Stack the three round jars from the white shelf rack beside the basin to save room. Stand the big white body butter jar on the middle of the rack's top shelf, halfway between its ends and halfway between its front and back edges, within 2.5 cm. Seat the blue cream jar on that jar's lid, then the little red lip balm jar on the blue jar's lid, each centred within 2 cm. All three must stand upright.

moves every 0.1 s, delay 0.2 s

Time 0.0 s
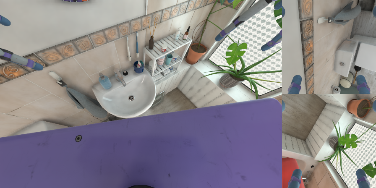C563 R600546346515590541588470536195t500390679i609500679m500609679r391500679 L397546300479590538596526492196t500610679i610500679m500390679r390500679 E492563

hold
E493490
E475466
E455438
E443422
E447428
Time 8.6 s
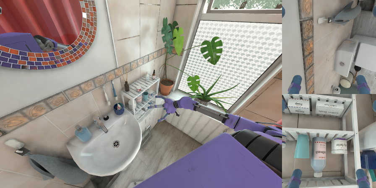C541 R540670390437568537422448464195t500390679i609500679m500609679r391500679 L383554265470590531595526518196t500610679i610500679m500390679r390500679 E476541

R487501506500497501500t500514504i479500506m500479506r521500506
R486501506500497500500t500509500i491500500m500491500r509500500
R486501506500497500500t500503501i497500501m500497501r503500501
R487501506499497501500t500507501i488500501m500488501r512500501
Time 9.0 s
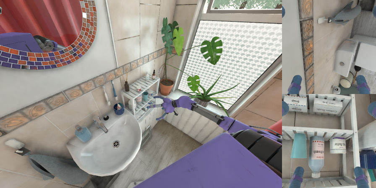C541 R537670392435568535424448461178t500400681i597500683m500597683r403500683 L383554265470590531595526518196t500610679i610500679m500390679r390500679 E476541

R487501506499497501500t500503498i498500497m500498497r502500497
R486500506500497500500t500507497i498500496m500498496r502500496
R486501506500497500500t500506497i500500496m500500496r500500496
R486501506500497501500t500505500i495500500m500495500r505500500
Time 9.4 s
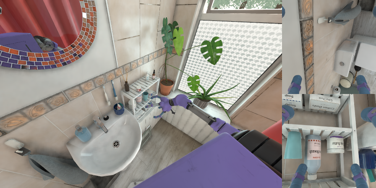C541 R531671394433567531427447458164t500406680i590500681m500590681r410500681 L383554265470590531595526518196t500610679i610500679m500390679r390500679 E476541

R487501506500497501500t500516501i476500501m500476501r524500501
R487501506500497500500t500507500i491500500m500491500r509500500
R487501506500497500500t500501500i496500500m500496500r504500500
R487501506500497500500t500509499i487500498m500487498r513500498
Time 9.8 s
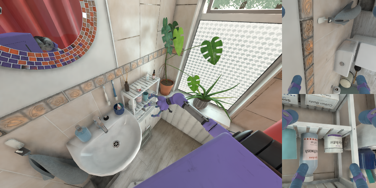C541 R525671396431567528429446455139t500419680i578500680m500578680r422500680 L383554265470590531595526518196t500610679i610500679m500390679r390500679 E476541

R487500505500498500500t500503499i497500499m500497499r503500499
R487500505500498501500i494500499m500494499r506500499
R488500505500497501500t500514499i479500497m500479497r521500497
R489501506500497500500t500512500i495500500m500495500r505500500
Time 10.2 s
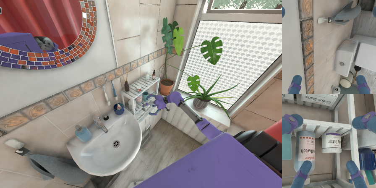C541 R520671399430567525431446452127t500424679i570500679m500571679r430500679 L383554265470590531595526518196t500610679i610500679m500390679r390500679 E476541

R489501505499498500500t500506500i494500500m500494500r506500500
R488500505500498500500t500510499i487500498m500487498r513500498
R489500505500497500500t500501500i498500500m500498500r502500500
R489500505500497500500t500509499i490500499m500490499r510500499
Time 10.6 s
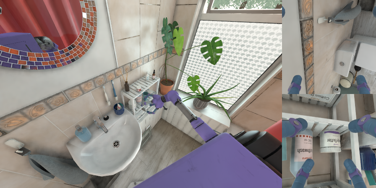C541 R515672401428566522434445450107t500434678i560500678m500560678r440500678 L383554265470590531595526518196t500610679i610500679m500390679r390500679 E476541

R489500505500498500500t500503501i504500502m500504502r496500502
R489500505500498500500t500509501i498500501m500498501r502500501
R488500506500498501500t500505500i492500499m500492499r508500499
R487500506501497501500t500503500i496500500m500496500r504500500
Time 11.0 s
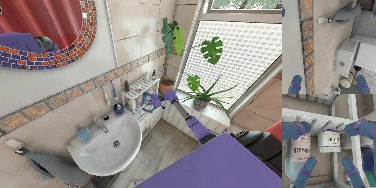C541 R510671403427566520436445447091t500443678i553500678m500553678r447500678 L383554265470590531595526518196t500610679i610500679m500390679r390500679 E476541

R484500505502496501500t500505500i496500501m500496501r504500501
R483500505502496501500i498500501m500498501r502500501
R483501504503496502500t500504500
R485501503503496502500i497500499m500497499r503500499
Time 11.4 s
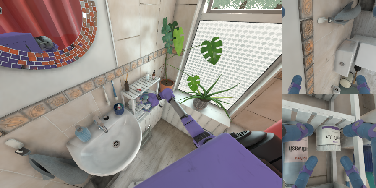C541 R504672405425564517439445443080t500449679i548500679m500548679r452500679 L383554265470590531595526518196t500610679i610500679m500390679r390500679 E476541

R491501501502498502500t500507498i489500497m500489497r511500497
R497499501501499501500t500502499i496500499m500496499r504500499
Rt500507498i490500497m500490497r510500497
R500500500t500498502i506500502m500506502r494500502
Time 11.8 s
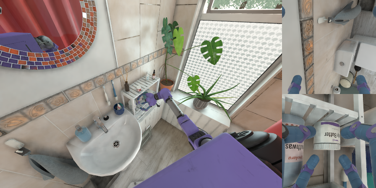C541 R499672406423562516443445439067t500455678i541500677m500541677r459500677 L383554265470590531595526518196t500610679i610500679m500390679r390500679 E476541

Rt500498502
hold
R499500500t500499500
R495500501502499501500
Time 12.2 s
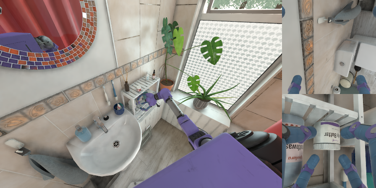C541 R499672406423562515444445438070t500454679i544500678m500544678r456500678 L383554265470590531595526518196t500610679i610500679m500390679r390500679 E476541

R490501501503498502500
R484502503504497503500
R481503504505497504500t500499500i502500500m500502500r498500500
R481503505504498503500
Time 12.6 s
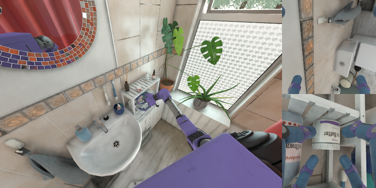C541 R496672406421560515446446436072t500454679i546500679m500546679r454500679 L383553265470590531595526518196t500610679i610500679m500390679r390500679 E476541

R483504506503499502500t500497500i503500500m500503500r497500500
R486504506501501501500t500497500
R488504505500502499500t500496500i504500500m500504500r496500500
R490503504499503498500i503500500m500503500r497500500
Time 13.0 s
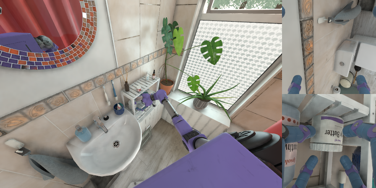C541 R488673408419556516450447431077t500452679i548500679m500548679r452500679 L383554265470590531595526518196t500610679i610500679m500390679r390500679 E476541

R491503503499503498500t500497500i504500500m500505500r496500500
R492502501499503498500m501505500
R492502500499503497500t500496500i504500500m501508500r496500500
R492502499499504496500t500497500m501509500
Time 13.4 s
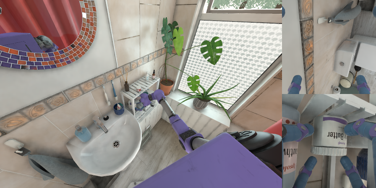C541 R485675410420557517448446434082t500448679i552500679m499550679r448500679 L383553265470590531595526518196t500610679i610500679m500390679r390500679 E476541

R493502499499504497500t500496500i504500500m502510500r496500500 L500500500
R495502499499504497500m502508500
R495502499499503497500t500496500i504500500m502509500r496500500
R495502500499503498500
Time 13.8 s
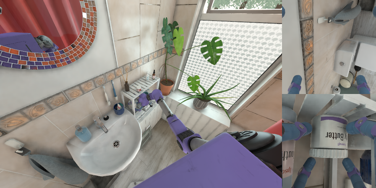C541 R482676411422560519443446438095t500444679i556500679m500558679r444500679 L383554265470590531595526518196t500610679i610500679m500390679r390500679 E476541

R495502501499503499500t500496500i504500500m501507500r496500500
R495503502499504499500t500497500m500502500
R496503503498503499500t500505500i495500500m499496500r505500500
R497503502t500505500i495500500r505500500
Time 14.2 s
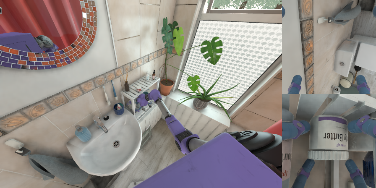C541 R480676411425562521439446442107t500439679i560500679m501566679r440500679 L383554265470590531595526518196t500610679i610500679m500390679r390500679 E476541

R499503501t500505500i495500500m499495500r505500500
R500502500t500499500i501499500m500495500r505500500
Rm500495500r505500500
Rm500495500r505500500
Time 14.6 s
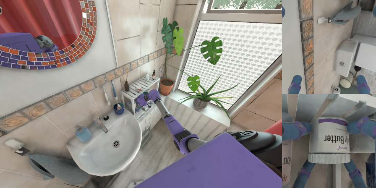C541 R479678412426563521438446444099t500443679i558501679m500562679r444500679 L383554265470590531595526518196t500610679i610500679m500390679r390500679 E476541

Rm500495500r501500500
Rm500495500
Rm500495500
Rm500495500
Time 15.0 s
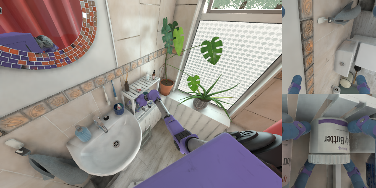C541 R479678412426563521438446444094t500442679i559500679m500556679r447500679 L383554265470590531595526518196t500610679i610500679m500390679r390500679 E476541

Rm500495500
Rt500505499i492500498m500493498r508500498
Rt500511498i485500497m500486496r516500496
Rt500515496i479500494m500480493r521500493
Ri480500495
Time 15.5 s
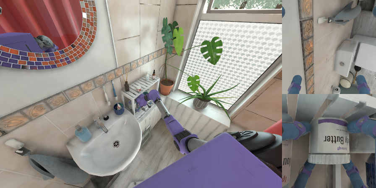C541 R479678412426563521438446444089t500443679i558500679m500551679r448500679 L383554265470590531595526518196t500610679i610500679m500390679r390500679 E476541

Ri481498495m499484495r516501495
R500499499501500501500i481497495m499485496
R501496497501499502500r515502496
R502494497502498503500
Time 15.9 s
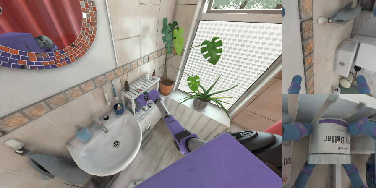C541 R480678412426564522437446444083t500445678i556502678m501548677r453499677 L383554265470590531595526518196t500610679i610500679m500390679r390500679 E476541

R503494498502498503500
R504495498502498504500
R505495499502498504500i481496495m499486496r514503496
R507496499502498503500
